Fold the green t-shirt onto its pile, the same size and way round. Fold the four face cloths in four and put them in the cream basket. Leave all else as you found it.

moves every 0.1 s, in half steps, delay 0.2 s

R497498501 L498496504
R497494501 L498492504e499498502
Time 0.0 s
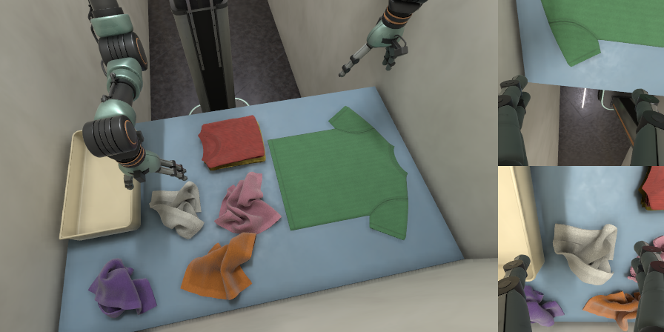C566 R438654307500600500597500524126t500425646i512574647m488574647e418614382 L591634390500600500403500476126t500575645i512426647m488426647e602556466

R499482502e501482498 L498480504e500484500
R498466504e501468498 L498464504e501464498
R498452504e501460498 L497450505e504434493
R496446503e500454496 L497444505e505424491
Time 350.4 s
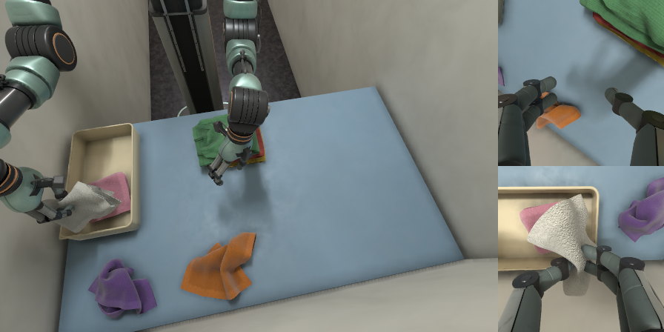C566 R391639285501600496520496402003t500488644i512507645m488509645e385596366 L488652312478595478574531560061t500539646i512462647m488462647e496616402

hold
hold
hold
hold
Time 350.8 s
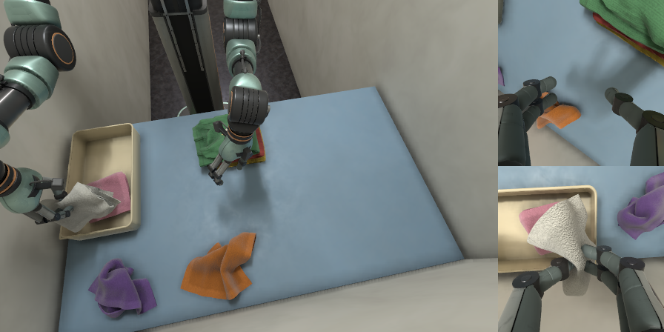C566 R391639285501600496519496402003t500488644i512507645m488509645e385596365 L488652312478595478574531560061t500539646i512462647m488462647e496616402

hold
hold
hold
hold
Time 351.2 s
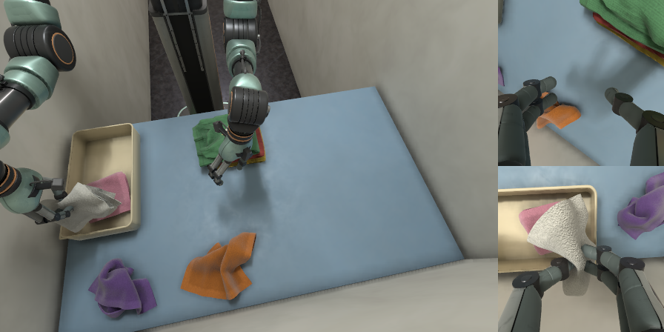C566 R391639285501600496519496402003t500488644i512508645m488509645e385596365 L488652312478595478574531560061t500539646i512462647m488462647e496616402

hold
hold
hold
hold
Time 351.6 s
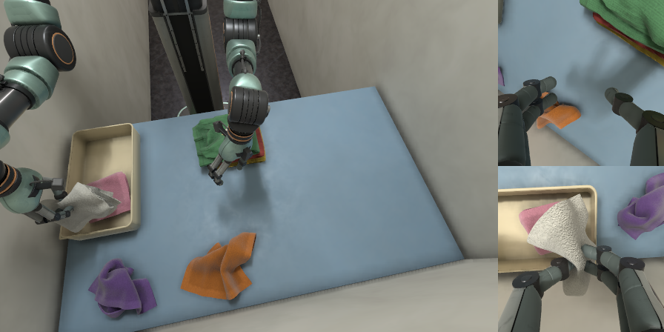C566 R391639285501600496519496402003t500488644i512508645m488509645e385596365 L488652312478595478574531560061t500539646i512462647m488462647e496616402

hold
hold
hold
hold
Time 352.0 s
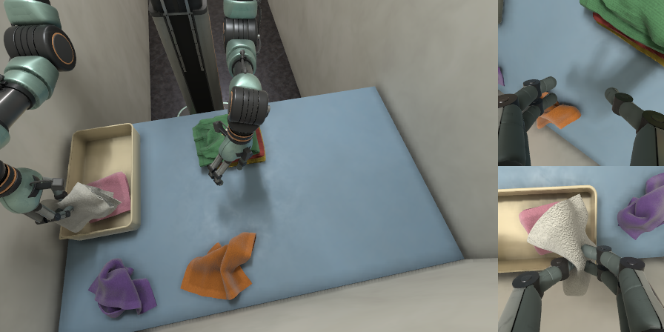C566 R391639285501600496519496402003t500489644i512508645m488509645e385596365 L488652312478595478574531560061t500539646i512462647m488462647e496616402

hold
hold
hold
R501516498
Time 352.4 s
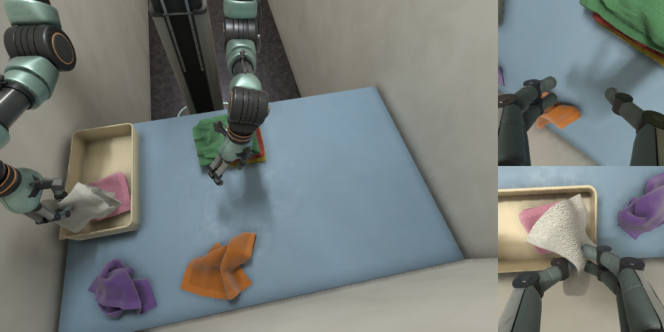C566 R391639285501600496519496402003t500489644i512508645m488509645e385596365 L488652312478595478574531560061t500539646i512462647m488462647e496616402

R501534494
R501542494
R502538496
R503532499
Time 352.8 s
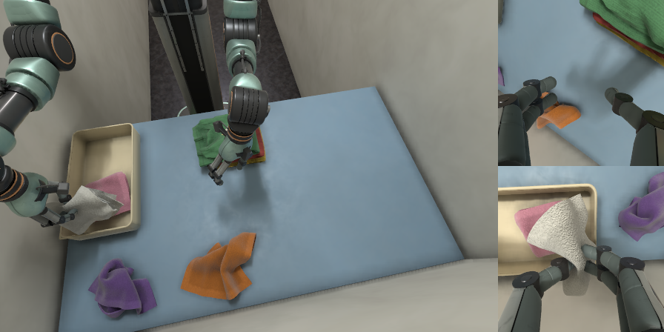C566 R391644284501600496519496402003t500489644i512508645m488509645e385596365 L488652312478595478574531560061t500539646i512462647m488462647e496616402

R501528503
R498524508496500498500
R498522517492500498500
R495518525489502499500
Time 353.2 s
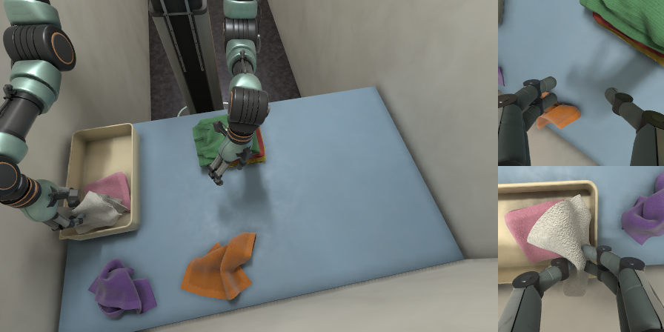C566 R391651283501600496519496402003t500489644i512508645m488509645e385596365 L488652312478595478574531560061t500539646i512462647m488462647e496616402

R493516533490502497500
R492514535492500498500
R494516536492500498500
R495520534490502497500
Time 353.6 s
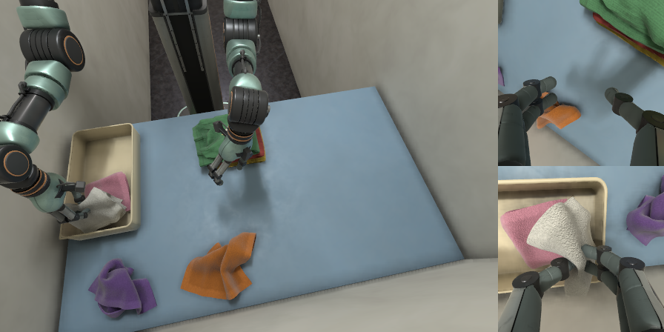C566 R390655288503599489519489402003t500489644i512508645m488509645e384603373 L488652312478595478574531560061t500539646i512462647m488462647e496616402

R495522534490502497500
R495522534490500497500
R494524536488500498500
R494524531488500498500
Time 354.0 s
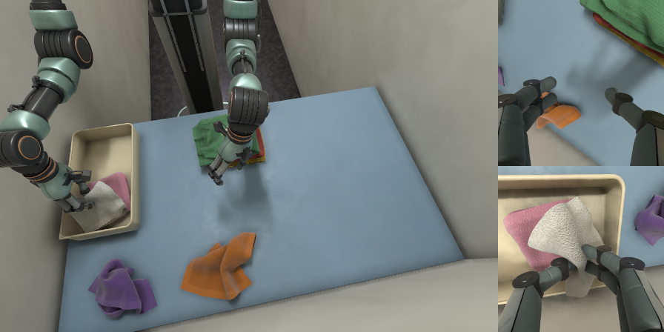C566 R389660295504598483518482403003t500489644i512508645m488509646e382611383 L488652312478595478574531560061t500539646i512462647m488462647e496616402

R493524530490500497500
R494522528490502497500
R495524527489502496500
R496522523489500496500
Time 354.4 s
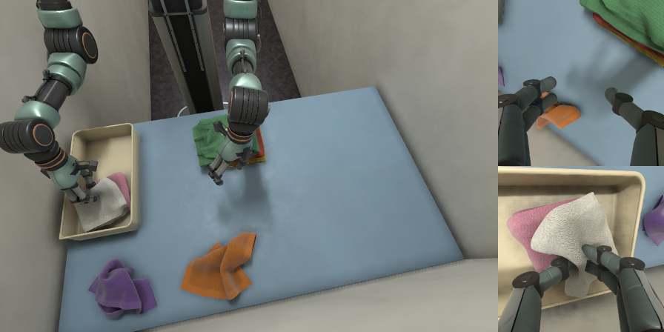C566 R388665301506597475518474405003t500489644i512508645m488510646e379617393 L488652312478595478574531560061t500539646i512462647m488462647e496616402

R495522525489500499500
R496522523489500499500
R496522523489500496500
R497520521490500497500
